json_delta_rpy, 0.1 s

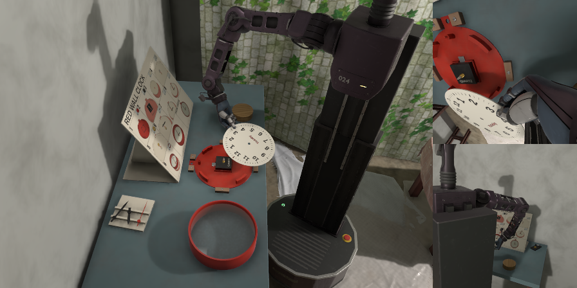R 224 -366 92, 34 93 -10, -7 -8 -99, 0, tips 12 36 104, 19 43 105, 5 44 103, -9 36 47, -18 35 43. Base. Camera 1151 167 1092, -58 -39 -72, -56 83 1

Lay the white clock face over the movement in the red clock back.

{"arm": {"position": {"x": 3.2, "y": -0.2, "z": -0.2}, "rotation": {"roll": 0.3, "pitch": 0.1, "yaw": -4.4}}}
